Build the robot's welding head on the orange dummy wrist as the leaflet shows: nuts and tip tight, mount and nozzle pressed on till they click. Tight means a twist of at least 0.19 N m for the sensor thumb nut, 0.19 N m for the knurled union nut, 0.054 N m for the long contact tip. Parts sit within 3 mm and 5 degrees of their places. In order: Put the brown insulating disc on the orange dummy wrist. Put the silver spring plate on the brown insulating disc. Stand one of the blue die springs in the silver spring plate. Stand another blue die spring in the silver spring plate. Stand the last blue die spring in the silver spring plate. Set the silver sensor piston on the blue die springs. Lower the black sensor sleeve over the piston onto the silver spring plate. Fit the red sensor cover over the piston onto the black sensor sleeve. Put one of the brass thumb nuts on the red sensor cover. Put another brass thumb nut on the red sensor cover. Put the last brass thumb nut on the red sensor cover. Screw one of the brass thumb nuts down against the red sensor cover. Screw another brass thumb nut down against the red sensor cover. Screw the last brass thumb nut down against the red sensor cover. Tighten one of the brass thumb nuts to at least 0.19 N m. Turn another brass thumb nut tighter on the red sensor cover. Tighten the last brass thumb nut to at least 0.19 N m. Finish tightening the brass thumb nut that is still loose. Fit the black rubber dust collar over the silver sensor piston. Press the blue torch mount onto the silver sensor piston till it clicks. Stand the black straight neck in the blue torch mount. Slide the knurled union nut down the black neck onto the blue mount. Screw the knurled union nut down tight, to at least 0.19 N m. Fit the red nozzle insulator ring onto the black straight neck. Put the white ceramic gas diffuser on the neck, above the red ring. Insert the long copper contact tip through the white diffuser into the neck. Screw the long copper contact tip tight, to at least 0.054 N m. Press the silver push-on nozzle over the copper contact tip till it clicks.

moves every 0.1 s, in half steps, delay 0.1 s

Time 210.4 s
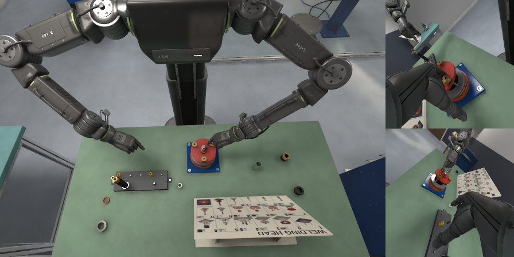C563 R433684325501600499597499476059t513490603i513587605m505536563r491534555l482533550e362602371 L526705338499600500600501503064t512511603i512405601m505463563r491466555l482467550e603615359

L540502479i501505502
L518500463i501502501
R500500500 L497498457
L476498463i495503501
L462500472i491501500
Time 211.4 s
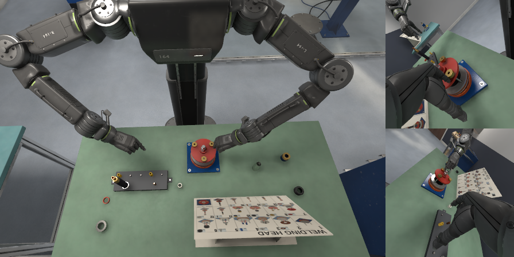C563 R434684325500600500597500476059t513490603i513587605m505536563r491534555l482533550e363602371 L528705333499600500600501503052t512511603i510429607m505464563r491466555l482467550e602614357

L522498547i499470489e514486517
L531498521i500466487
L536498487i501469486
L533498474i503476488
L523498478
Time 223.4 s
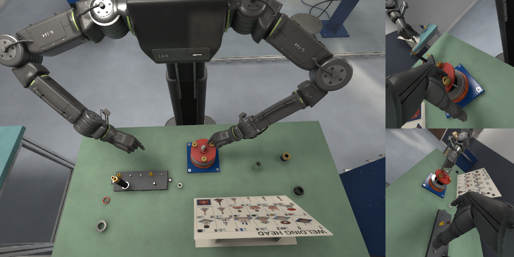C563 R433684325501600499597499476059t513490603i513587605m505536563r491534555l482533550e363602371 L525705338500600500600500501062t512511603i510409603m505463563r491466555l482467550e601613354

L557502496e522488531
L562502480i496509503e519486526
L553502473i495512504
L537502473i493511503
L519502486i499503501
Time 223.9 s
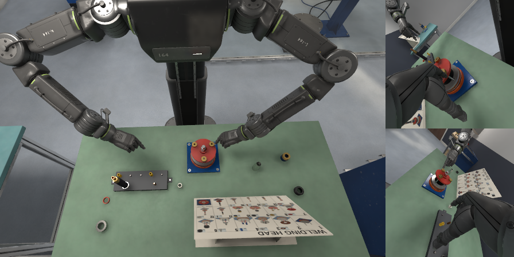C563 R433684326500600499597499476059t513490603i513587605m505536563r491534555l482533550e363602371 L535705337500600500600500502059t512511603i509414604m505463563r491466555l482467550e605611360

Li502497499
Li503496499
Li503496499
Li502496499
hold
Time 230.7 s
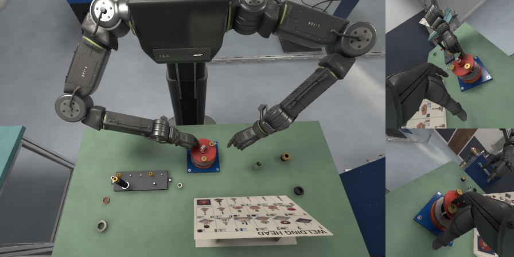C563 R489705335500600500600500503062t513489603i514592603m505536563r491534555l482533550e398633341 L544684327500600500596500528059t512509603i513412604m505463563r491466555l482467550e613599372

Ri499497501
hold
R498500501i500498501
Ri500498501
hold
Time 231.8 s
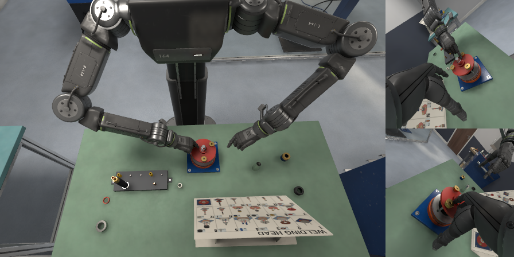C563 R486705332500600500600500502063t512489603i513593602m505536563r491534555l482533550e397630340 L544684327500600500596500528059t512509603i513412604m505463563r491466555l482467550e613599372

R470500536
R491500548i503494503
R515498545i504498501
R533498529i502502500
R542498509i501504499
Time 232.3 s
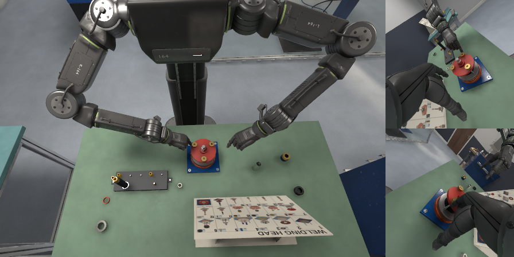C563 R482705337500600500600500502058t512489603i513583606m505536563r491534555l482533550e392630344 L543683328500600500596500528059t512509603i513412604m505463563r491466555l482467550e613599372

R539498484i499507498
R525498468i498509497
R506498455i498510496
R485498455i496506497
R464500468
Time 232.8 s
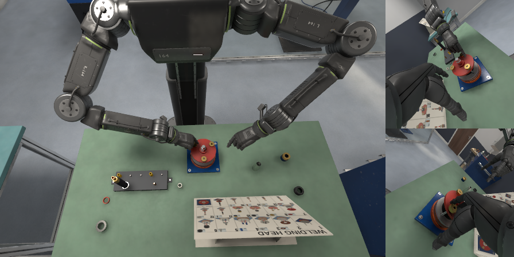C563 R488705335500600500600500503062t513489603i517592603m505536563r491534555l482533550e398632341 L543683328500600500596500528059t512509603i513412604m505463563r491466555l482467550e613599372

R450500491i496498501
R442502516i496496501
R458500537i498495502
R489500549i501494503
R522500544i503496502
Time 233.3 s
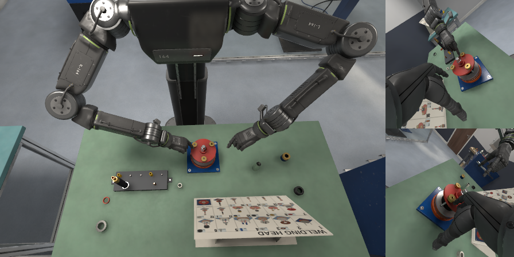C563 R481705333500600500600500502062t512489603i508592602m505536563r491534555l482533550e392629343 L543684327500600500596500528059t512509603i513412604m505463563r491466555l482467550e613599372

R543500529i503499501
R548498506i503502500
R542498485i502508498
R529500467i500512496
R509500455i499512496
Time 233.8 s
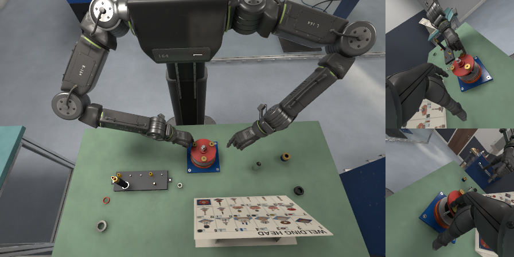C563 R486705338500600500600500503057t512489603i516581607m505536563r491534555l482533550e395633343 L543683328500600500596500528059t512509603i513412604m505463563r491466555l482467550e613599372

R486498454i495508496
R464500468i494503498e482472492
R454500492
R453500516i497497501
R469500535i500496502
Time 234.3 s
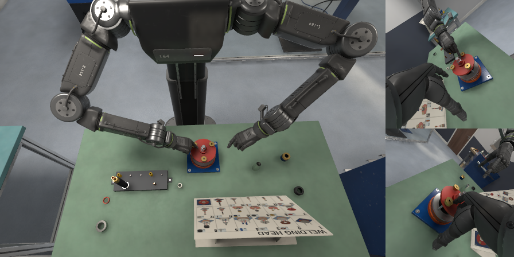C563 R485705331500600500600500503064t513489603i511594601m505536563r491534555l482533550e396629340 L544684327500600500596500528059t512509603i513412604m505463563r491466555l482467550e613599372

R490500546i502495502
R513500549i504495503
R532502546i505496502
R545506527
R546500492i504508498
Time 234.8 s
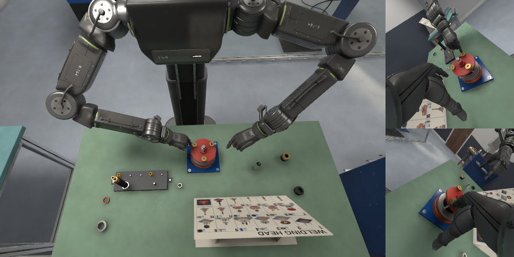C563 R482705337501600500600499500057t512489603i510581606m505536563r491534555l482533550e392631345 L543684327500600500596500528059t512509603i513412604m505463563r491466555l482467550e613599372

R537500476i503515496
Ri500517495
Ri499514495
R502498493i499505498
Ri497498501
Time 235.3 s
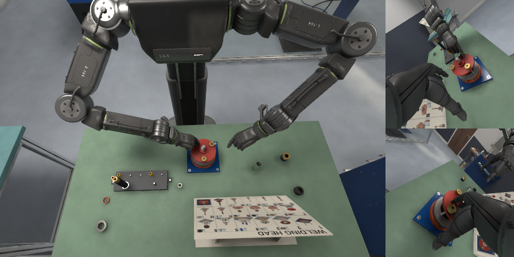C563 R489706335500600500600500503063t513489603i516593602m505536563r491534555l482533550e398633341 L544684327500600500596500528059t512509603i513412604m505463563r491466555l482467550e613599372

Ri497495502
hold
hold
hold
R497500500
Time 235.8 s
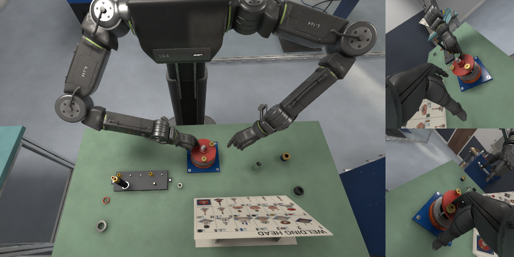C563 R489705335500600500600500502061t512489603i513590603m505536563r491534555l482533550e398633341 L543683327500600500596500528059t512509603i513412604m505463563r491466555l482467550e613599372

hold
hold
Ri500498501
hold
hold
hold
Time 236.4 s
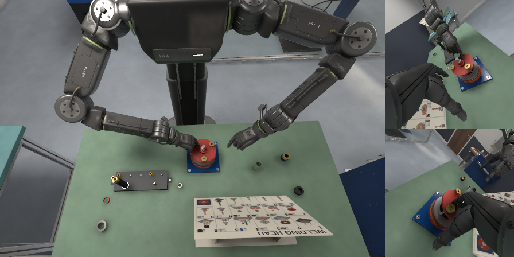C563 R489705335500600500600500502062t512489603i513590603m505536563r491534555l482533550e398632341 L543683327500600500596500528059t512509603i513412604m505463563r491466555l482467550e613599372

R490500488
R481500474i499497501
R466502473
R454500484i499495501
R447500506i500494502
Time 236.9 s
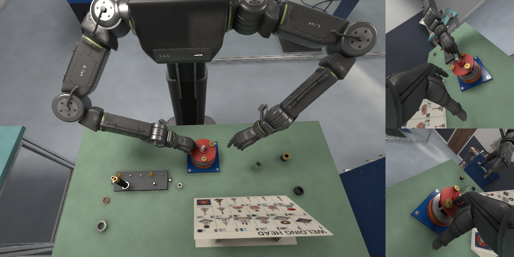C563 R486705331500600500600500502062t512489603i512592603m505536563r491534555l482533550e397631340 L544684327500600500596500528059t512509603i513412604m505463563r491466555l482467550e613599372

R450500528i501495502
R477498541i501498501
R510498545i501501500
R534500534i500502499
R545500519i500504499
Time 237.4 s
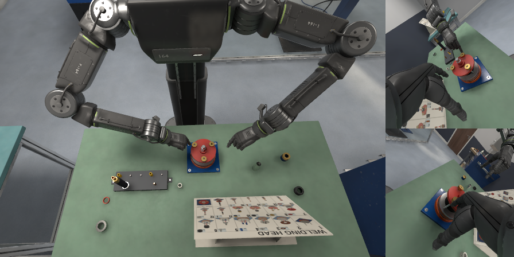C563 R481705337500600500600500502059t512489603i513586605m505536563r491534555l482533550e391630344 L543683328500600500596500528059t512509603i513412604m505463563r491466555l482467550e613599372

R544498496
R540498479i500512496
R523498462i498517495
R503500452i497520494
R482498455i494519493
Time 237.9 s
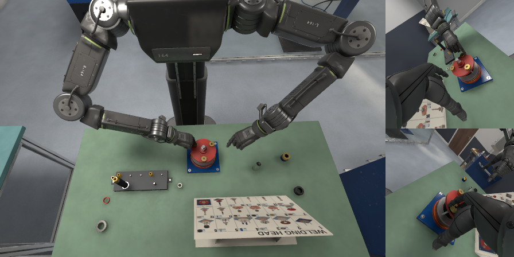C563 R487706336500600501600500504058t513489603i521584606m505536563r491534555l482533550e397633342 L543683328500600500596500528059t512509603i513412604m505463563r491466555l482467550e613599372

R464498468i491508495
R456500498i494500499
R460500527i495497501
R480498544i497496501
R502498548i500496502
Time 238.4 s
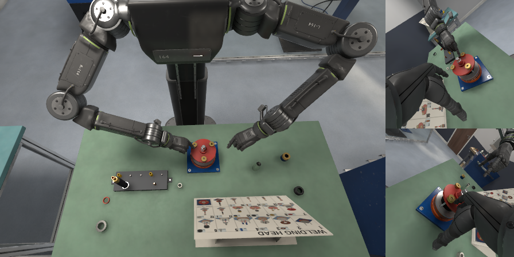C563 R481706332500600500600500502064t512489603i508596600m505536563r491534555l482533550e393629342 L543684327500600500596500528059t512509603i513412604m505463563r491466555l482467550e613599372

R526498546i502494503e514518504
R541500541i503494503e529518491
R545502527i504495503
R542506512i504499501
R528508499i504504499
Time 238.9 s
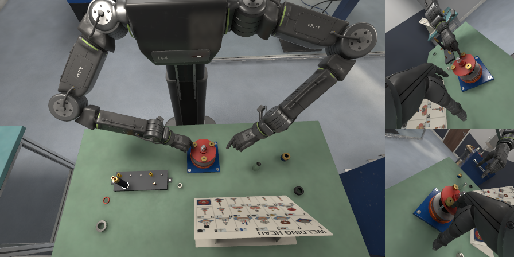C563 R485704333502600499600498497057t512489603i508582605m505536563r491534555l482533550e393632345 L543684327500600500596499528059t512509603i513412604m505463563r491466555l482467550e613599373

R511508488i505510498
R490506488i505515496
R467502489i506511497
R453500507i506508497
R447500522i505504498
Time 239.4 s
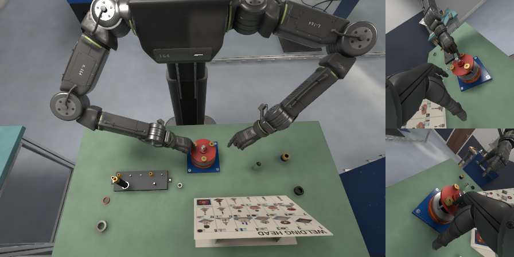C563 R484705331500600500600500501061t513489603i512590603m505536563r491534555l482533550e395630341 L544684328500600500596500528059t512509603i513412604m505463563r491466555l482467550e613599373

R455500528
R468500525i506499501
Ri502500500
R493498504i497499500
hold
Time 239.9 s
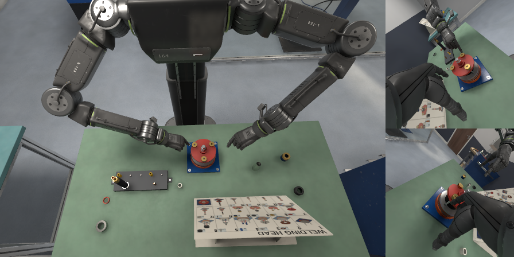C563 R477705335500600500600500502061t512489603i516589604m505536563r491534555l482533550e390628344 L543683328500600500596500528059t512509603i513412604m505463563r491466555l482467550e613599372

hold
R498500501i499502499
hold
hold
hold
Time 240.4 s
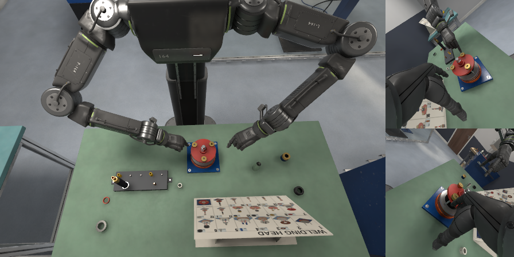C563 R477705334500600500600500502059t512489603i513586605m505536563r491534555l482533550e389628344 L543683327500600500596500528059t512509603i513412604m505463563r491466555l482467550e613599372

hold
R500498503
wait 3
R500480503
R500464503
R500464503
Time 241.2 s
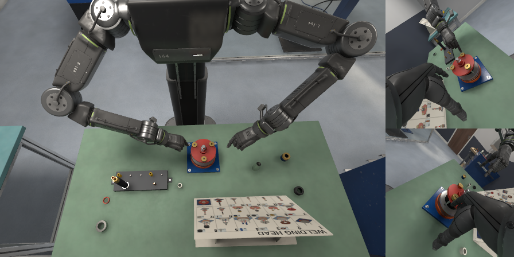C563 R477705334500600500600500502059t512489603i513586605m505536563r491534555l482533550e389628344 L543683327500600500596500528059t512509603i513412604m505463563r491466555l482467550e613599372

hold
hold
R498496501
hold
hold
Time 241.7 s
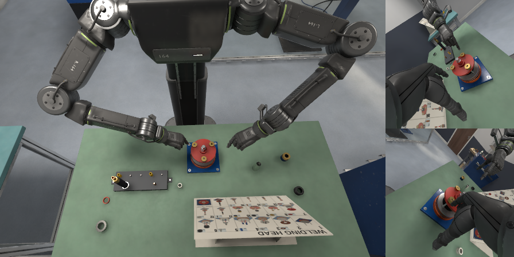C563 R477700335500600500600500502059t512489603i513586605m505536563r491534555l482533550e388626344 L543683327500600500596500528059t512509603i513412604m505463563r491466555l482467550e613599372

hold
Ri502503499m500501509
Ri504503499m499512529
Ri506503499m499531539
Rm501548531
Ri503504499m501537514
Rm501522502
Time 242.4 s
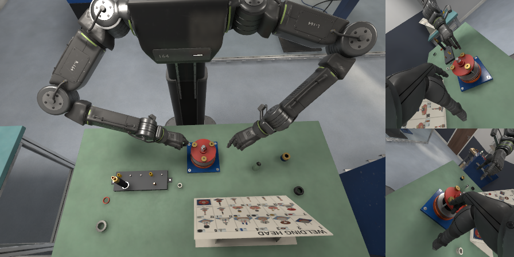C563 R477700335500600500600500502078t513489603i519585605m504573605r491534555l482533550e388626344 L543683327500600500596500528059t512509603i513412604m505463563r491466555l482467550e613599372

Rm501511499
hold
R506490498500498500500t500505501i500494501m500493500
R519474491500494500500t500511501i500488501m500488500
R540454479500486500500t500513501i500488501m500488500
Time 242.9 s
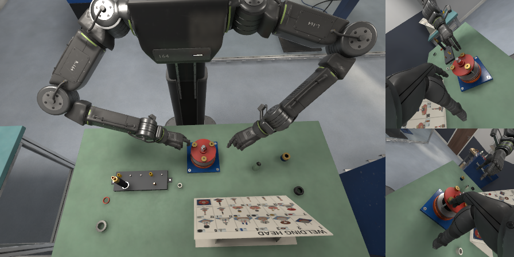C563 R478700334500600500600500503080t513492604i520585605m505584605r491534555l482533550e388626344 L543683327500600500596500528059t512509603i513412604m505463563r491466555l482467550e613599372

R563436466500478500500t500513500i500489500m500488500
R588434452500470500500t500512500i500489500m500488500
R608448441500464500500t500513500i500490500m500488500
R616474439500460500500t500505500i500491500m500495500e629486428
R616500439499462498500t500504500i500495500m500496500e636504446
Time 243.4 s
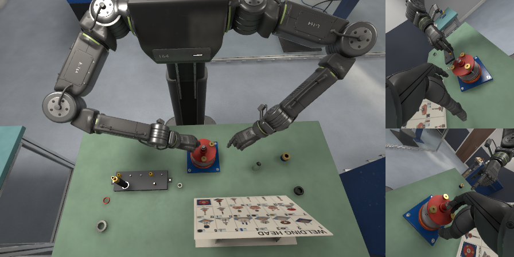C563 R493690326500600500598500520041t513512605i520567606m505565605r491534555l482533550e399621333 L543684327500600500596500528059t512509603i513412604m505463563r491466555l482467550e613599372

R594522453499470498500t500503500i500497500
R560540472m500498500
R528542489t500504499i500497499m500498499
R507532499499496498500t500501500i500499500m500499500
hold
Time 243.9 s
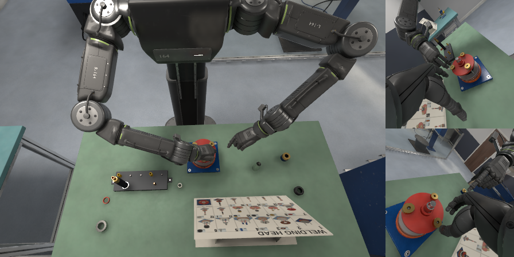C563 R507695318500600500593500536032t513517604i520561605m505562605r491534555l482533550e420624326 L544684327500600500596500528059t512509603i513412604m505463563r491466555l482467550e613599372

hold
hold
hold
hold
hold
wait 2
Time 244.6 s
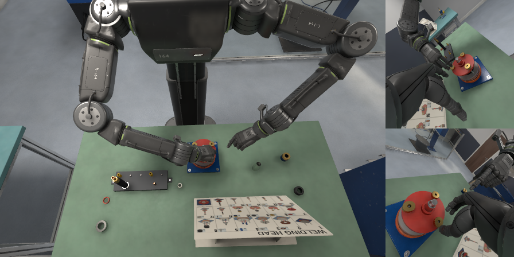C563 R507696318500600500593500537033t513516605i520562606m505562605r491534555l482533550e421626327 L544684327500600500596500528059t512509603i513412604m505463563r491466555l482467550e613599372

R496498501
hold
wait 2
R497518503
R498538504
R498550504
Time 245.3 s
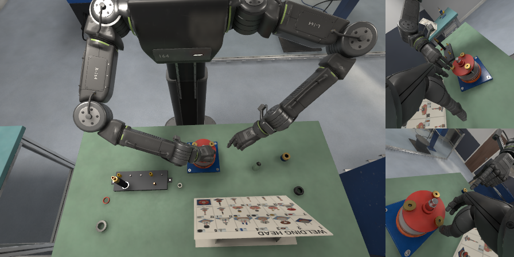C563 R507698318500600500593500537033t513516605i520562606m505562605r491534555l482533550e421626327 L544684327500600500596500528059t512509603i513412604m505463563r491466555l482467550e613599372

R497548503
R483534496
R471518491500504500500
R471506491500516500500e477496501
R479502494500530500500
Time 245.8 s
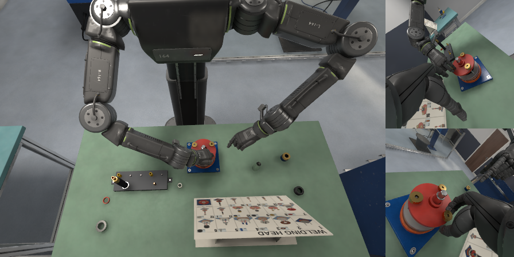C563 R505705317500600500593500536035t513516605i520564606m505564606r491534555l482533550e421630329 L544684327500600500596500528059t512509603i513412604m505463563r491466555l482467550e613599372

R483502499498552501500i500496499
R486502502498568501500i499494499m500495499
R488502508500580500500i499492499m500493499
R491500511502586499500i498490499m500491498
R494498511500590497500i497488499m500490498
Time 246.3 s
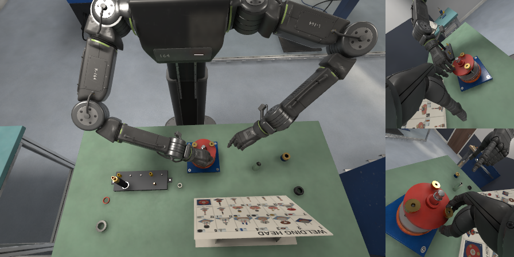C563 R503705318499600500600501498040t513516605i522568606m505568606r491534555l482533550e415629330 L544684327500600500596500528059t512509603i513412604m505463563r491466555l482467550e613599372

R494500511499594498500i497488499m500489498
R494498508497594500500i497488498m500488497
R492498507497592500500i497489498m499487497
R490498504497580500500m499485497
R489500502497564500500i496491498m499484496
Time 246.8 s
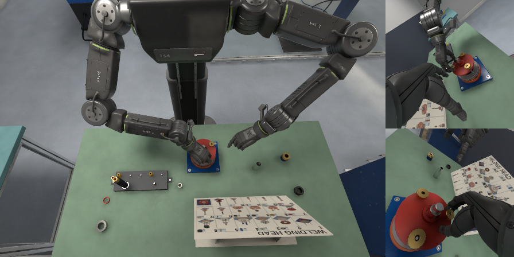C563 R505705321500600501582501443037t513516605i522562605m506569606r491534555l482533550e412645345 L544684328500600500596500528059t512509603i513412604m505463563r491466555l482467550e613599372

R486500499497544500500m498482495
Ri496492498m498481495
Rm498480494
Rm499479494
Rm499478493
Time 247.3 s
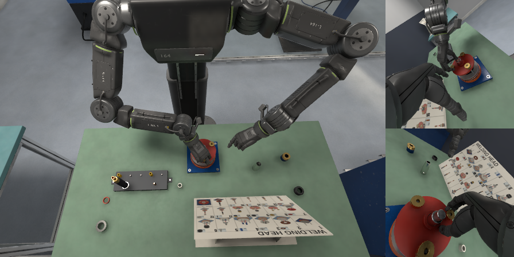C563 R506705321501600501567500426036t513516605i522561605m505568606r491534555l482533550e414651352 L544684327500600500596500528059t512509603i513412604m505463563r491466555l482467550e613599372

Rm500477493
R485498495t500499500i495495499m500478493
R497498487i495496499m500478492
R509500479
R513500484i496494499m500481492
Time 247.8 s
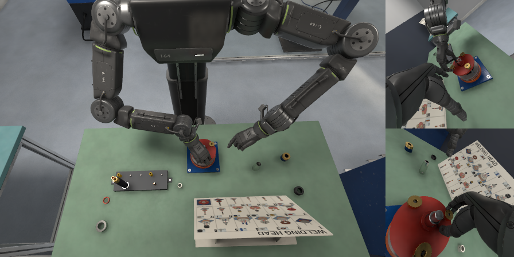C563 R506705320501600500567500426035t512515605i519563605m505562605r491534555l482533550e415651352 L544684327500600500596500528059t512509603i513412604m505463563r491466555l482467550e613599372

hold
Ri499499500m500491496
Ri500501500m500496498
Ri501504501m500499500
Ri503505501m500501501
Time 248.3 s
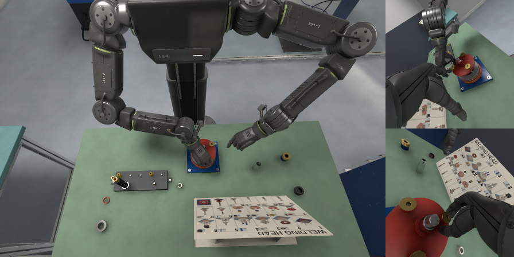C563 R507706317500600500566500425028t512515605i516559604m505552601r491534555l482533550e418652351 L543684327500600500596500528059t512509603i513412604m505463563r491466555l482467550e613599372

R501496504500496500500t500501500i503503501
R501496504500482500500m500503501
R501496504500464500500m500504501
R500498506500436500500t500501500m500505502
R501498504500414500500m500505502e484428424
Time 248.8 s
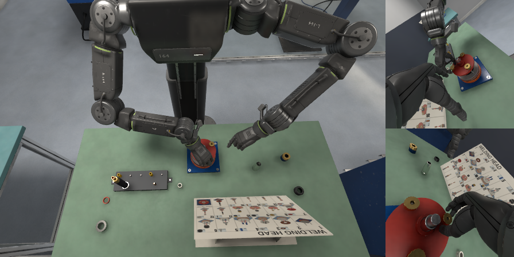C563 R508705318500600500574500433031t513516605i520562606m505556603r491534555l482533550e417650349 L544684327500600500596500528059t512509603i513412604m505463563r491466555l482467550e613599372

R500498506500396500500m500505502
R497496503502388499500
R496496498502388499500
R495494491500394497500
R498492491500410497500
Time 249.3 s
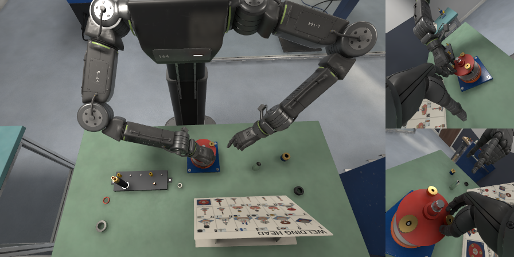C563 R508706320498600500600502498033t513516605i520562606m505562606r491534555l482533550e418634332 L544684327500600500596500528059t512509603i513412604m505463563r491466555l482467550e613599372

R496492493500430497500
R483494493500454497500
R471496491500478497500
R471498491500504497500
R479498494500526500500
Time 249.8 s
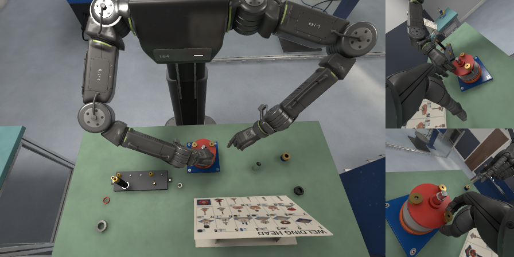C563 R505705317500600500594500535034t513516605i520563606m505563606r491534555l482533550e422628328 L544684327500600500596500528059t512509603i513412604m505463563r491466555l482467550e613599372

R486500499500550500500
R489500502501568502500i500495499m501495499
R491500508500580500500m500493498
R494498511502588499500i498492499m500492498
R495498512499592498500i497491499m500490498
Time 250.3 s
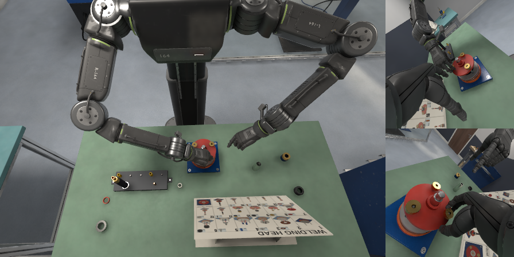C563 R504705318499600500600501499039t513516605i522567606m506569606r491534555l482533550e416627328 L544684328500600500596500528059t512509603i513412604m505463563r491466555l482467550e613599372

R495498510497594497500m500488497
R494498508496594498500i498492499m500487497
R492498507496592498500m499486497
R493498504497580500500i498493498m499485496
R491498502497564500500m498483496
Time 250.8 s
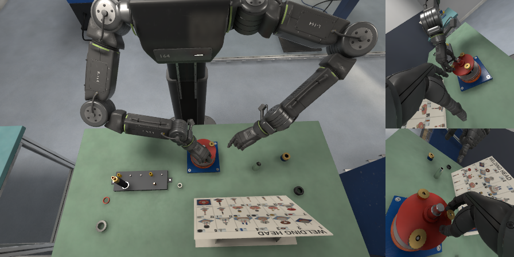C563 R505705321500600501582501443037t513516605i521562605m507569606r491534555l482533550e412643343 L544684328500600500596500528059t512509603i513412604m505463563r491466555l482467550e613599372

R489498499497544500500i497495499m498482495
Rm497480494
Rm497479494
Ri497497499m497478493
Rm498477493
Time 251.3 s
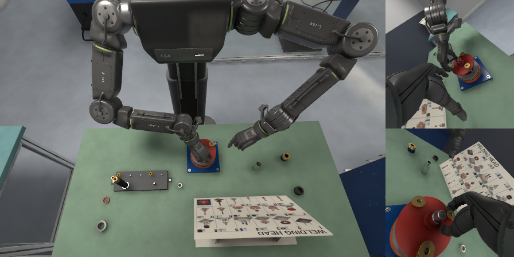C563 R506705322500600501568500427036t513516605i521560605m506569606r491534555l482533550e414650350 L544684327500600500596500528059t512509603i513412604m505463563r491466555l482467550e613599372

Ri496497499m498475492
R485498495t500498500i496500500m498476492
R498498486m498476491
R510500478i496500500m498475491
R510498478i497501500m498476491
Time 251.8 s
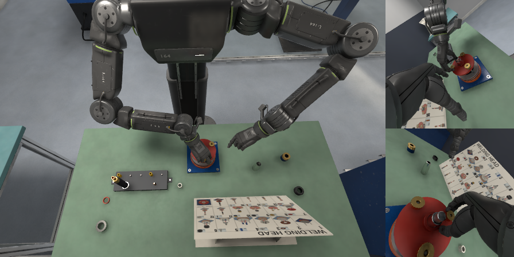C563 R506705321500600500568500426036t512515605i519562605m506565605r491534555l482533550e415650350 L544684327500600500596500528059t512509603i513412604m505463563r491466555l482467550e613599372

R509498492
Ri502502500m499488495
Ri503502500m500492496
Rm500495498
Rm500498499
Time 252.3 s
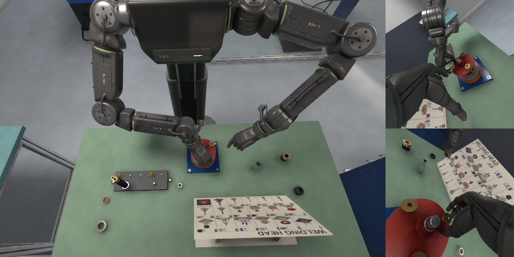C563 R507705318499600500566500425031t512515605i519563605m504552602r491534555l482533550e418650348 L543684327500600500596500528059t512509603i513412604m505463563r491466555l482467550e613599372

Rm500499500
Rm501501500 Li501500500m500500503
Rm501503501 Li504499500m499496519
Rm500504501 Lt500501500i506499500m499476537
Rm501505502 Li506499500m500456537
Rm501506502 Lm501456522
